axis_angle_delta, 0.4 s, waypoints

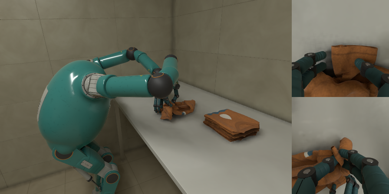R 447 -275 119, 0 0 -100, -100 0 0, 0, tips 0 -9 147, 12 4 148, -12 7 147. L 455 -126 26, 1 1 -100, 72 69 2, 53, tips 0 36 145, 12 -34 147, -12 -34 147. Base. Camera -21 -1042 490, 36 87 -34, 91 -40 -5

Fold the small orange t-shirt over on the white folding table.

right thumb: 0.0 2.9 -1.7; index: 0.0 -2.3 -1.3; middle: 0.0 -2.2 -1.2
left position: 0.0 0.0 -0.8; gripper: 5.3; thumb: 0.0 0.0 0.0; index: 0.0 0.0 0.0; middle: 0.0 0.0 0.0
base: 0.0 0.0 0.0
